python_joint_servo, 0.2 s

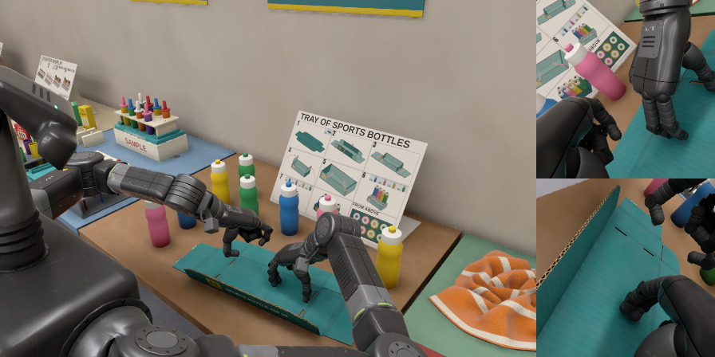R joints 66 36 -63 90 93 -71 -46, 483 -84 17, 0 1 -100, -1 100 1, 71, tips 20 1 125, 23 88 126, 7 86 125, -10 42 59, -21 41 53. L joints 85 35 -86 118 46 -69 61, 470 23 83, 10 -6 -99, -88 47 -11, 32, tips 15 -14 109, 16 -78 110, 6 -44 74, -10 -40 66, -22 -39 60. Torso joints 241. Base. Camera -103 -510 699, 68 56 -48, 61 -79 -4
right.servo_j([1.157, 0.621, -1.102, 1.571, 1.624, -1.239, -0.800])
right.gripper.move(0.071)
right.move_thumb(0.020, 0.001, 0.125)
right.move_index(0.023, 0.088, 0.126)
right.move_middle(0.007, 0.086, 0.125)
right.move_ring(-0.010, 0.042, 0.059)
right.move_little(-0.021, 0.041, 0.053)
left.servo_j([1.490, 0.605, -1.492, 2.065, 0.796, -1.206, 1.072])
left.gripper.move(0.032)
left.move_thumb(0.015, -0.014, 0.109)
left.move_index(0.016, -0.078, 0.110)
left.move_middle(0.006, -0.044, 0.074)
left.move_ring(-0.010, -0.040, 0.066)
left.move_little(-0.022, -0.039, 0.060)
torso.move(0.241)
base.move(0.000, 0.000, 0.000)

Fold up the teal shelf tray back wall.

right.servo_j([1.164, 0.629, -1.097, 1.585, 1.633, -1.262, -0.800])
right.move_thumb(0.015, 0.003, 0.125)
right.move_index(0.023, 0.090, 0.126)
right.move_middle(0.007, 0.090, 0.126)
right.move_ring(-0.010, 0.040, 0.062)
right.move_little(-0.021, 0.040, 0.056)
left.servo_j([1.545, 0.541, -1.472, 1.802, 1.008, -1.209, 0.894])
left.gripper.move(0.028)
left.move_thumb(0.016, -0.018, 0.108)
left.move_index(0.016, -0.075, 0.108)
left.move_little(-0.021, -0.039, 0.059)
